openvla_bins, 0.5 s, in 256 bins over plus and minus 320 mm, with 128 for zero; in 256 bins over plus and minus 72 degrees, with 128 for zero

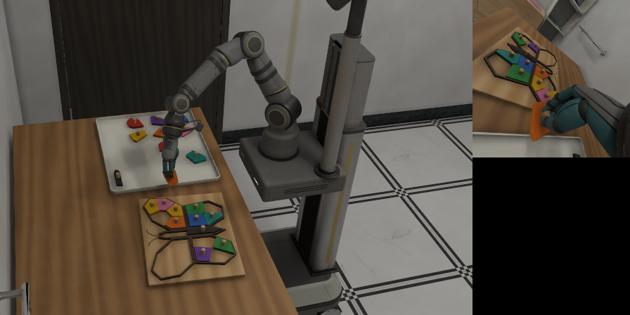R -206 47 1916, -5 80 59, -25 57 -79, 4, tips 13 31 104, 20 50 105, 5 45 105. Base. Camera 2053, 6 -81 -59

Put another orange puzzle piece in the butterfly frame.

123 145 104 124 176 163 0 128 128 128 128 128 128 128 128 128 128 128 128
